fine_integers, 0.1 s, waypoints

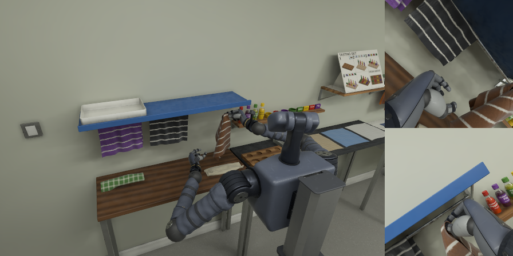R 612 -1 1238, 61 78 -14, 78 -55 30, 0, tips 15 40 126, 16 53 126, 6 45 63, -10 43 56, -22 42 51. L 573 168 1030, 52 -85 0, -85 -52 -10, 16, tips 15 -25 124, 15 -69 125, 6 -43 74, -10 -41 66, -22 -39 59. Base. Camera -568 616 1816, 84 -29 -45, -32 -95 -1
61236,-137,123763,-17386,-12155,-17567,0,1476,4011,12567,1632,5298,12604,649,4495,6254,-996,4310,5606,-2185,4183,5080,57337,16778,102998,15778,-9945,16699,1607,1457,-2490,12419,1533,-6876,12531,630,-4318,7405,-978,-4070,6583,-2164,-3921,5931,0,0,0

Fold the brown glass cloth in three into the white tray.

59797,78,123850,-17483,-12231,-17554,0,1574,5247,12164,1813,4178,12225,650,4472,6313,-1010,4299,5586,-2086,4008,5221,56106,16708,101965,15112,-9428,16345,1568,1469,-2471,12422,1520,-6894,12529,624,-4280,7343,-981,-4077,6555,-2090,-3903,5931,-39,0,11
